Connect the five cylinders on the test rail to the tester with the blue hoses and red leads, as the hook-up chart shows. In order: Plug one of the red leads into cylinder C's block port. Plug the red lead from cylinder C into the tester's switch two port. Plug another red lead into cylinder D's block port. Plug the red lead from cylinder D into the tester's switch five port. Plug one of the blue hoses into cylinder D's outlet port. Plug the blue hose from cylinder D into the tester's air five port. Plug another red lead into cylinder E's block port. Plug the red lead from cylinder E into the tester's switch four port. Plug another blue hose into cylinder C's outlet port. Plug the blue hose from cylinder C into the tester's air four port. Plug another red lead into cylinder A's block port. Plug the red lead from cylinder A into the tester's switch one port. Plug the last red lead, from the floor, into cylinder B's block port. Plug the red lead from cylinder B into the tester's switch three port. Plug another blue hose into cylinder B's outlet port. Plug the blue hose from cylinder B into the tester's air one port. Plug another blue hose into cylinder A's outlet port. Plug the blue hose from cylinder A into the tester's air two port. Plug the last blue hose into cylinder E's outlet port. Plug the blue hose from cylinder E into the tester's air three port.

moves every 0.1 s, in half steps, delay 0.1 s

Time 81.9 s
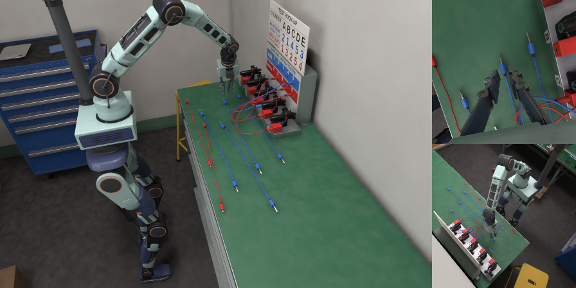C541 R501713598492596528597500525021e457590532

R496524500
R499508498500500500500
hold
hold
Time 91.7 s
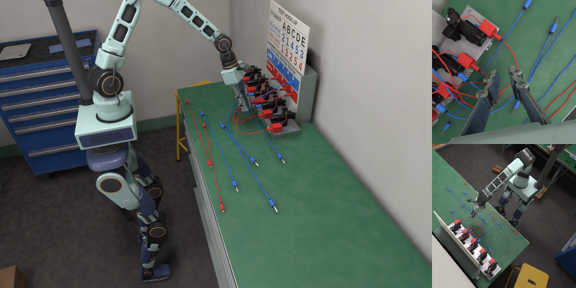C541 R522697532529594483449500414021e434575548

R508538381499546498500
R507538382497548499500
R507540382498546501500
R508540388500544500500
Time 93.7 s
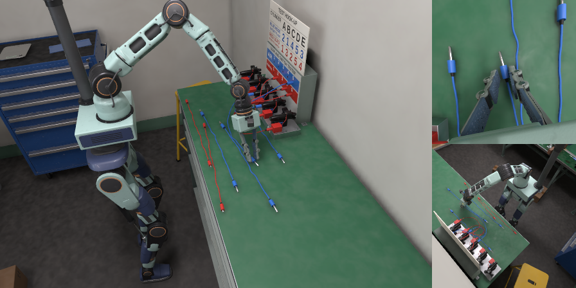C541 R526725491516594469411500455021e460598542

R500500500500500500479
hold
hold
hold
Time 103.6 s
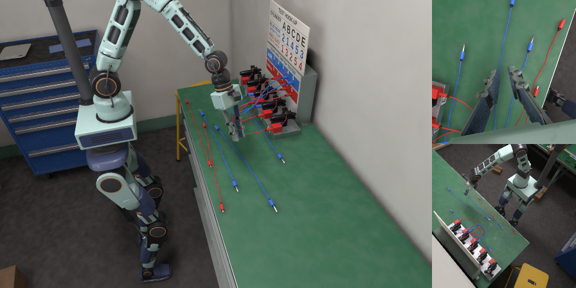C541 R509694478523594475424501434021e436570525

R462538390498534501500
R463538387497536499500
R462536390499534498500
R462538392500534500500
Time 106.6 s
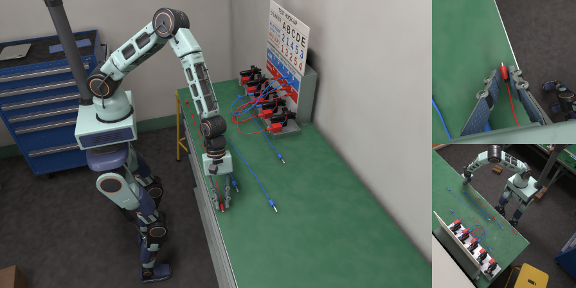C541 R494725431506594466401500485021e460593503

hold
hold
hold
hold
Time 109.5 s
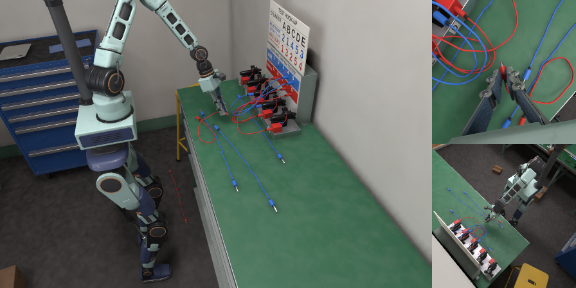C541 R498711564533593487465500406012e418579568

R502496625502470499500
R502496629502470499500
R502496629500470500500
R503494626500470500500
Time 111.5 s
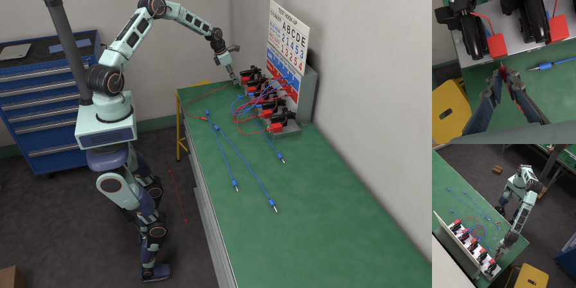C541 R515716634535593509524500403012e431604583

R515500502
R516498504
R521496504500500500500
R528498504
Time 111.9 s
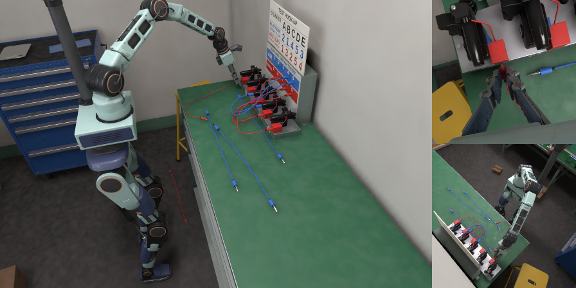C541 R517716635534594508524500403012e433606583

R530498503
R527498503
hold
hold
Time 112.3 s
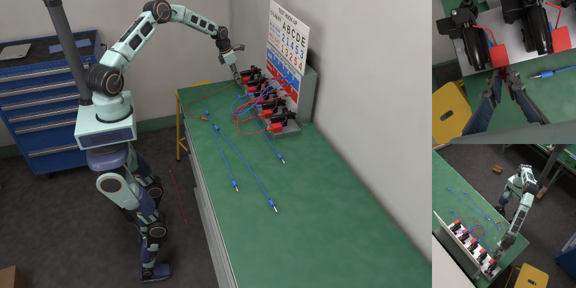C541 R519716636532594508524500403012e436608583

R509500499
R499500498
R496500498
hold
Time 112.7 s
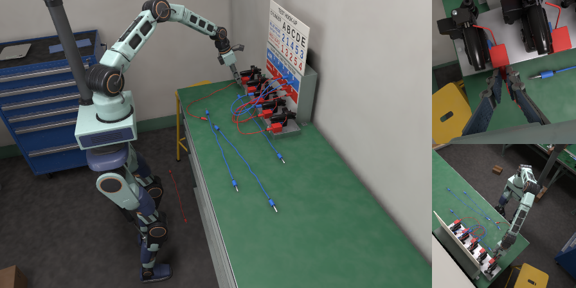C541 R519716636534594509524500403012e434607583

hold
R499500498498500501510
R499500498500500500508
R497500499500500500500
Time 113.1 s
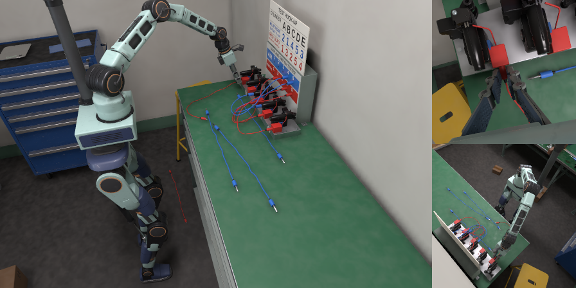C541 R519716635534594509524500403020e434606583

hold
hold
hold
hold
R491480496502502499496
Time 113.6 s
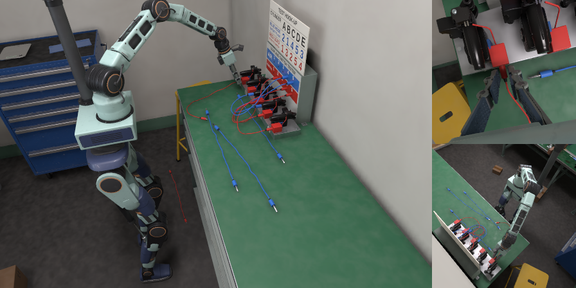C541 R518716635534594508524500403020e434606583

R477460488501504497500
R453440468501512495500
R434438444501524490504
R425450421501530490500
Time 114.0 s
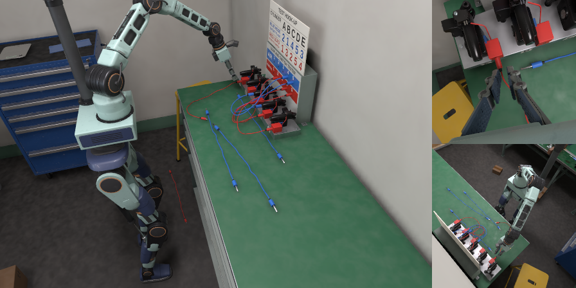C541 R509705629539592507515501401016e421593581

R424470403499532494500
R431496392498532497500
R435514390497530499500e434472490
R438522388497528499500e445478491
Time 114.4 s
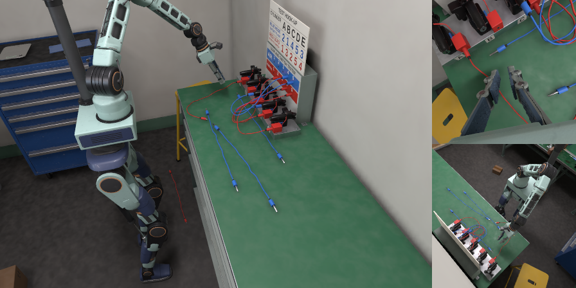C541 R493703607543590498492501400020e404582577

R440522387498526501500e454480490
R439524385498526501500e459484490
R438526388498526501500
R441528393498526501500
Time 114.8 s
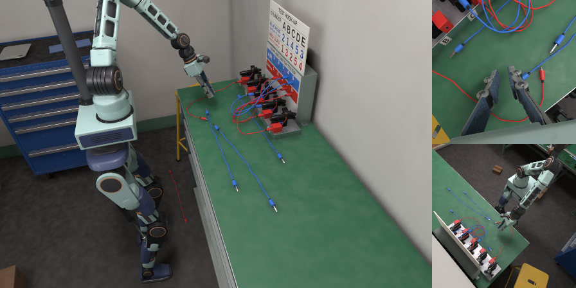C541 R479708582541590490473502404020e395578574

R451528406498522501500
R468534438498514501500
R485534471498508501500
R495522491
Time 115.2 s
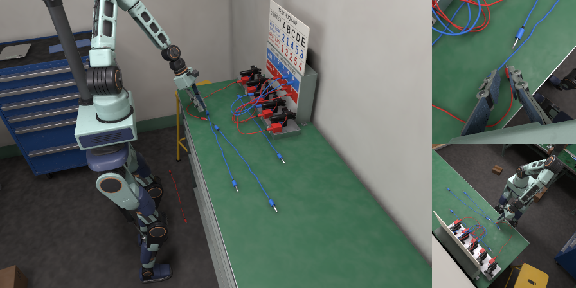C541 R471715568540591485462502407020e395579575

R499508498
hold
hold
R499522503
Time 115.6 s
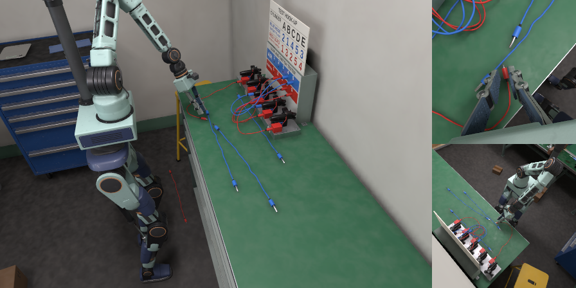C541 R471716568539591485462501408020e396579576

R499544503498500501500
R501548502
R501536502
R498520501
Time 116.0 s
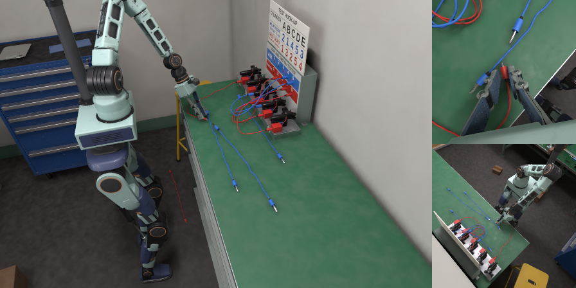C541 R471725568539591484462500408020e400586582

hold
hold
R500502500500500500480
hold
hold
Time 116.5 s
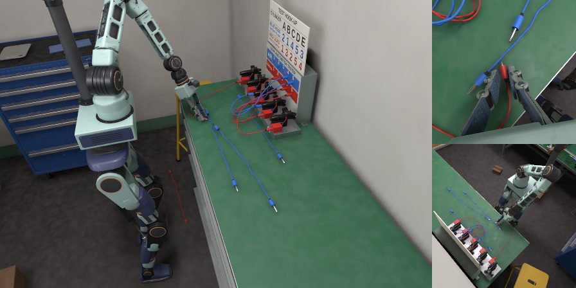C541 R471726568539590484462500408020e400586582

hold
hold
hold
hold
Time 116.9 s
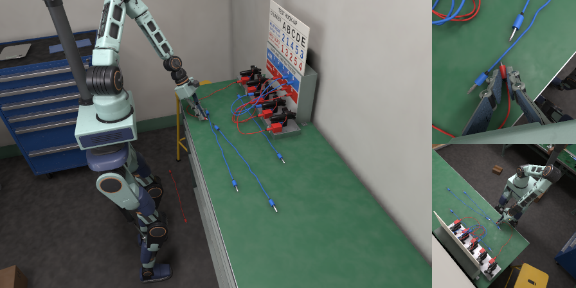C541 R471726568539591484462500408012e400586582

hold
R499476505
R502452515500498500500
R528438535500488500500
R558432554500478500500
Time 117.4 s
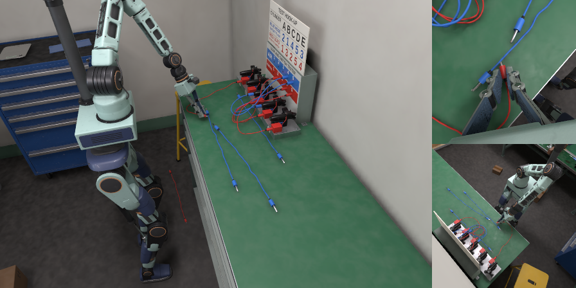C541 R471721570539591484463500407012e397583580

R578434565500474500500
R589438568499470498500
R593440570499468498500
R594440572502466499500
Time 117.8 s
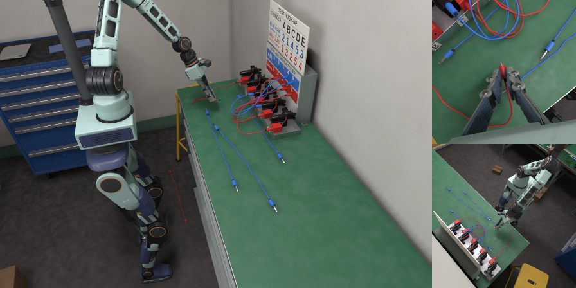C541 R489705584542590492484499401012e405577571

R595442569503466498500
R597448566502468499500
R602460565502472499500
R611476565502476499500
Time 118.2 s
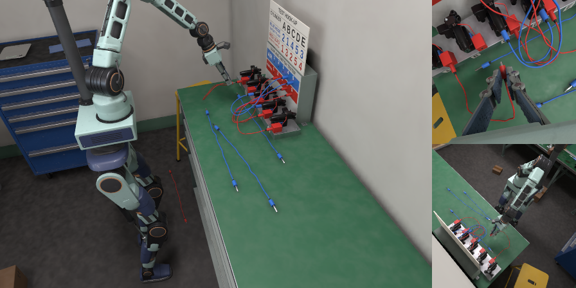C541 R508693597543590502505499400012e415576567

R615496557503482498500
R617512552503486498500
R613522545503490498500
R607524539502492499500
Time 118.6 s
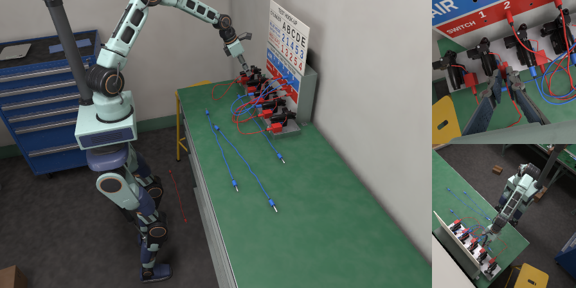C541 R533691609542590508520499402012e434588568

R579522527
R550516514
R523510507
hold
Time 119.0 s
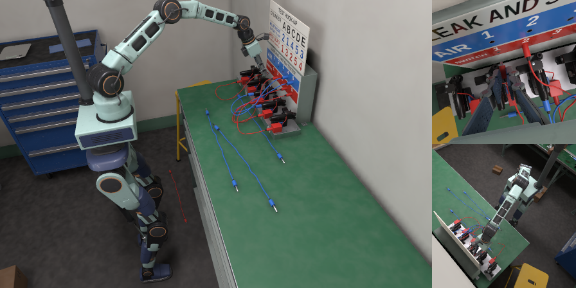C541 R551695615542590510523500403012e449605569

hold
hold
R505500501
R514500503
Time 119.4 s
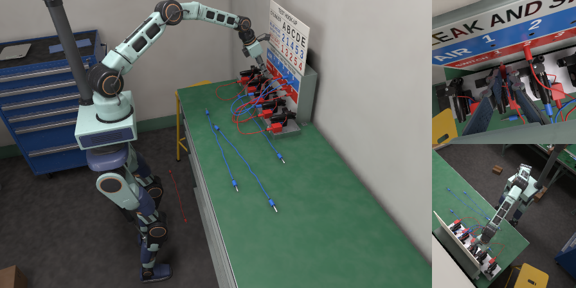C541 R552696616542590510523500403012e449605569

R518500503
R516500504502500499500
R516498504
R516498504
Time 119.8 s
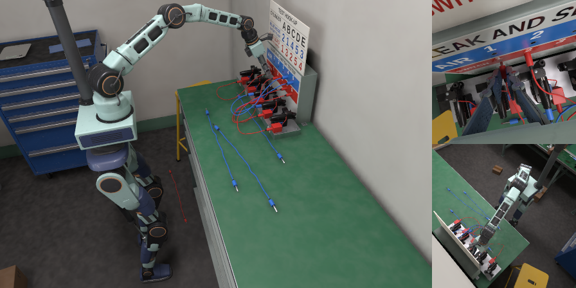C541 R555696616542590510523500403012e452609569

R521496504
R524496505
R522496506
R521496504
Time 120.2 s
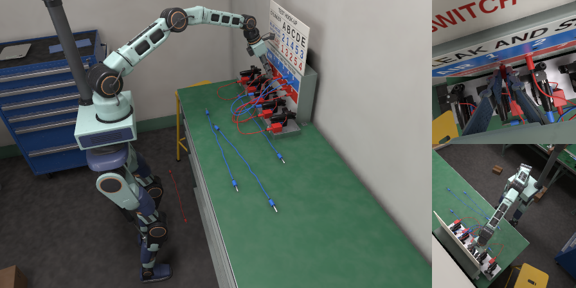C541 R557695617541591510523500403012e454612568

hold
R515496502
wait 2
R505498501
R496500500
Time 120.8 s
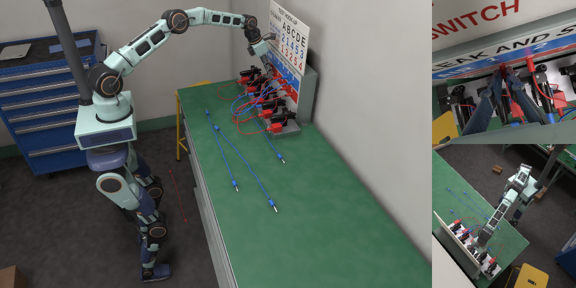C541 R557695617541591510523500403012e454612568

hold
R495498499
hold
R496498500
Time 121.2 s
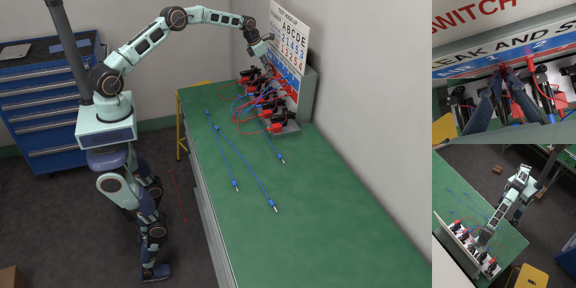C541 R557696617543590511523500403012e453610569

hold
hold
R500498500500500500500
hold
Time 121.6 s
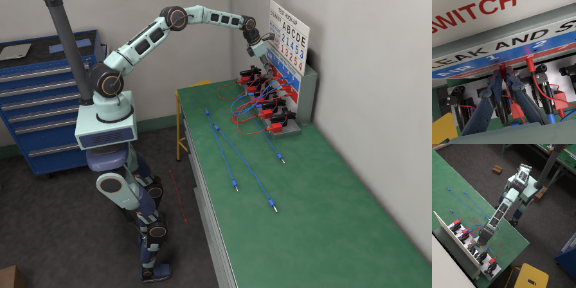C541 R557696617543590510523500403012e453611569

hold
hold
R498500501500500500510
R498500501500500500508
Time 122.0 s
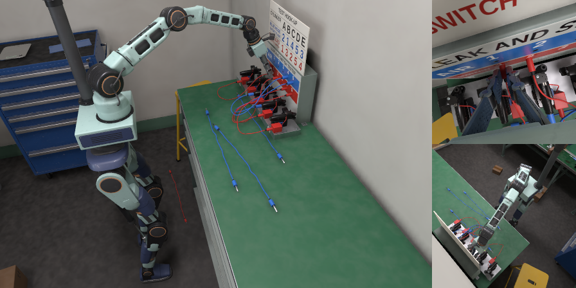C541 R557696617543590510523500403012e453611569

hold
R499500498
hold
hold
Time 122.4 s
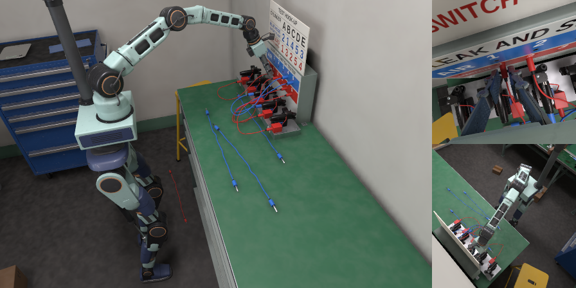C541 R557695617543590510523500403020e453610569

hold
R488482495500500500496
R470464492499502503500
R437454484500506504500
R407462476498510508504
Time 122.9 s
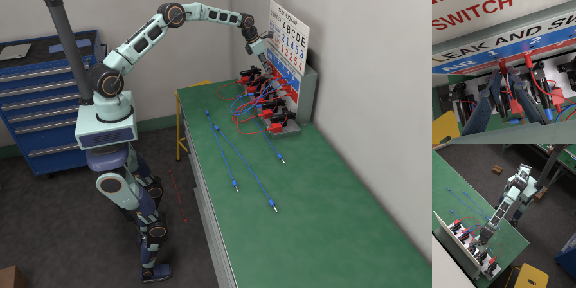C541 R554692616542590510522500403016e450606568

R387468474498516508500
R381478476498522508500
R374490480498528508500
R373498482499532505500
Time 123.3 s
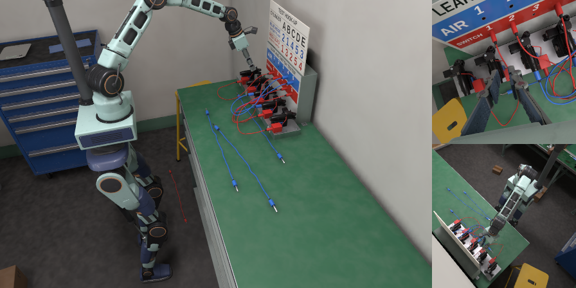C541 R528685610538592505508502400020e428584568

R375504486499534505500
R372506488500536504500
R375508489499538503500
R375510489499536503500
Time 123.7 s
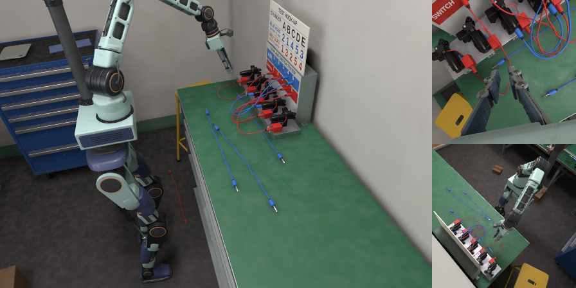C541 R503685608536593498486503401020e413577568

R375514489499536503500
R376518488501536502500
R376524488501534502500
R378530487501532502500e428498501
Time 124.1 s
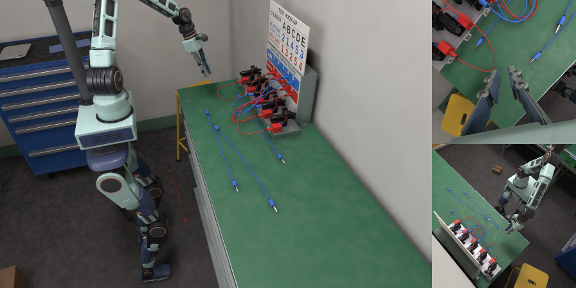C541 R473689605533594489458505409020e392572567

R379538484501530502500
R383542483500528500500
R386546484500526500500
R389550485500526500500
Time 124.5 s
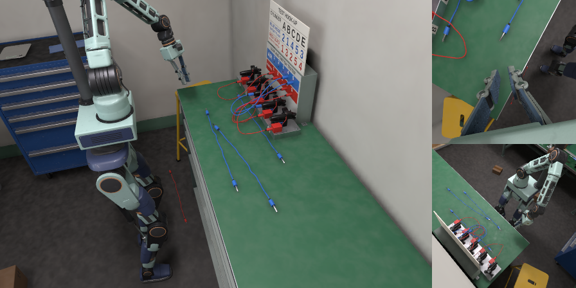C541 R446697602530594484439506421020e377573568

R395550483502524499500
R403544486502522499500
R423534488501516502500
R451522492501510502500
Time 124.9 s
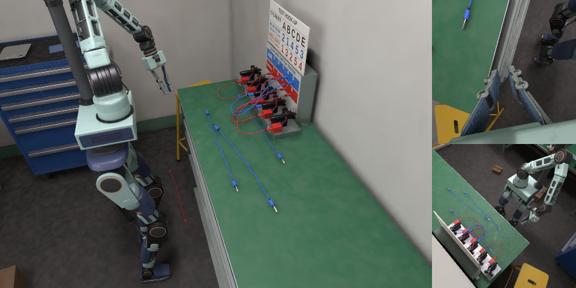C541 R423708599529594480426508433020e365577569

R476512495
hold
hold
hold
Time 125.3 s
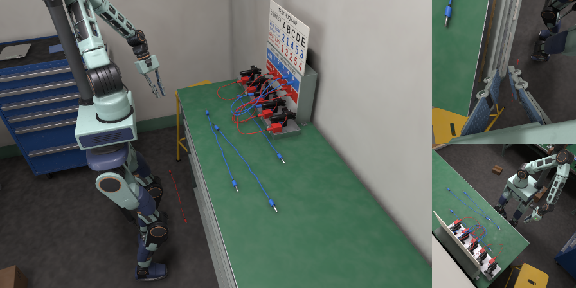C541 R419710598528594479424508435020e364577569

B497500495
B487500482
B472500465
B460501450
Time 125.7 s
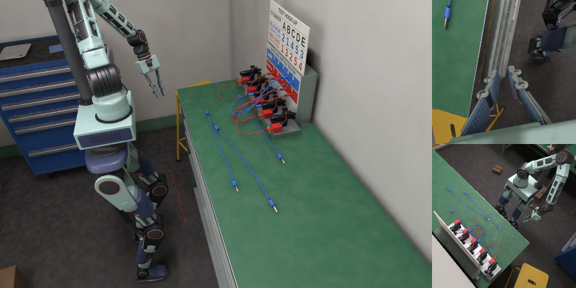C541 R419710596526594478422507438020e362577568

B453502441
B451502438
B455501442
B464501453
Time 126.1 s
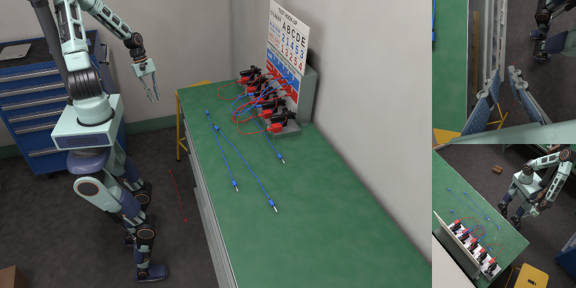C541 R412710585522594474412508453020e351577568

B476501469
B490500487
hold
hold
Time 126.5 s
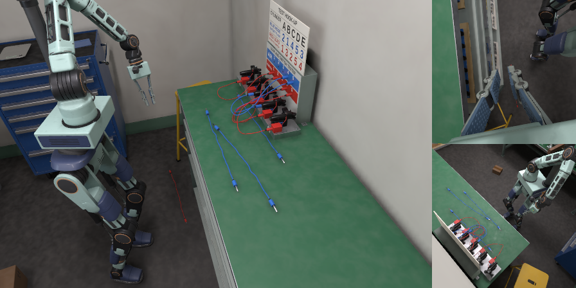C541 R409710580520594472409508460020e348577568

hold
hold
hold
hold
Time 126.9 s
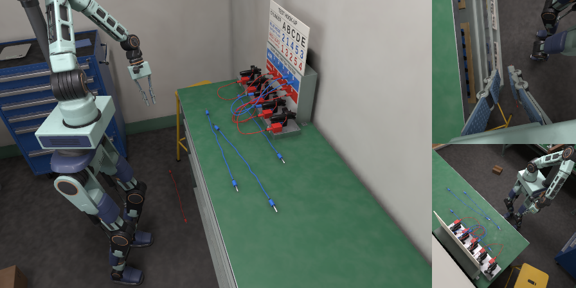C541 R409710581520594472409508460020e348577568

R500504500
R500510500e500510500
R500516500e499516498
R500520500e499522498
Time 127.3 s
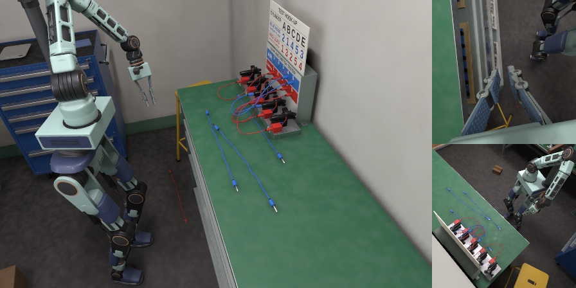C541 R409712581520594472409508460020e348579568

R500526500e499528498
R500534500e499534498
R500540500e500540500
R500546500e502544503
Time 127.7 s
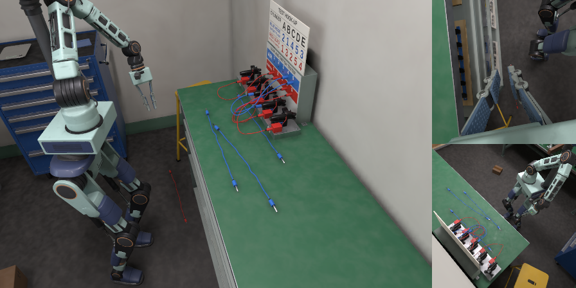C541 R409719580520594472409508460020e348587568

R500552500e502546508
R500548500e501544506
R500540500e500538500
R500540500e500540500
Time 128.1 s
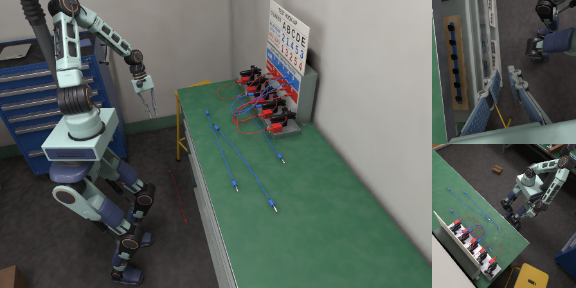C541 R409730580520594472409508460020e349596569

R500540500e500540500
R500538500e499538498
R498538501e501538497
R498542501e500540500
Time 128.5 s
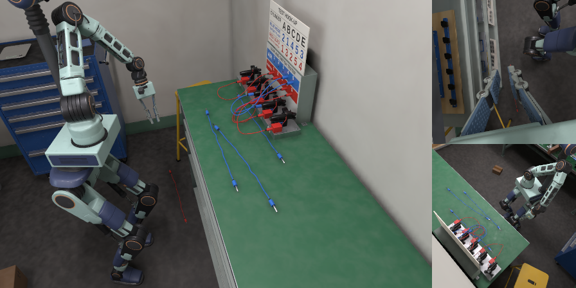C541 R409739581520594472409508460020e349605569

R500538500e500540500
R500536500e499538498
R500540500e500540500
R500542500e500542500
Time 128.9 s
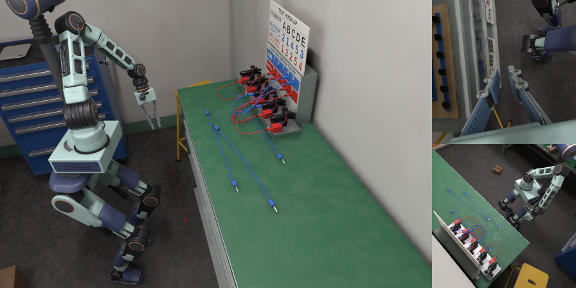C541 R409747581520594472409508460020e349614569

R500544500e500542500
R500542500e500542500
R500538500e499540498
R500538500e501538497
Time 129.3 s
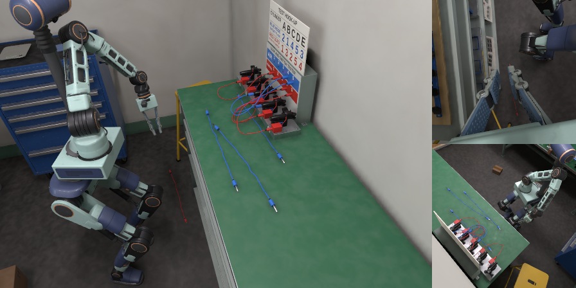C541 R409755581520594472409508460020e349621569

R500542500e500542500
R500542500e500542500
R500544500e501544502
R500542500e500540500
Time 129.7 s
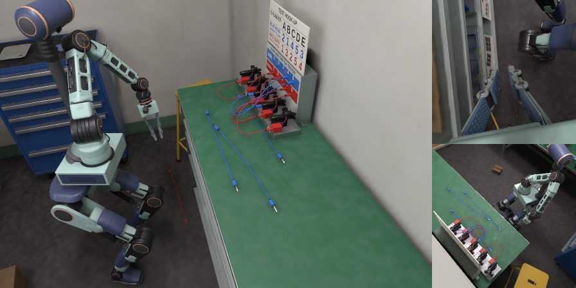C541 R409765581520594472409508460020e349630569

R500540500e500540500
R500538500e499538498
R500540500e500540500
R500540500e500540500
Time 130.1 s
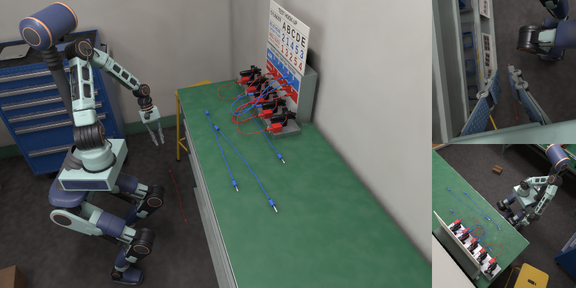C541 R409775581520594472409508460020e349641569

R500538500e499538498
R500540500e499540498
R500540500e500540500
R500540500e500540500
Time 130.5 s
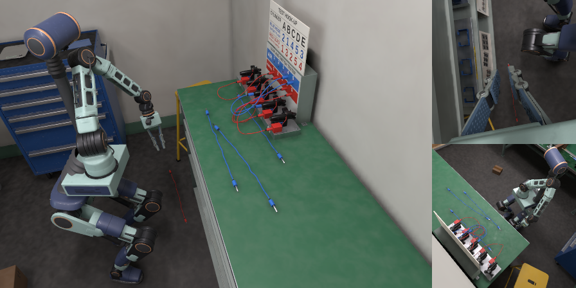C541 R409783581520594472409508460020e349650569

R500540500e500540500
R500540500e499540498
R500540500e501540497
R500542500e500542500
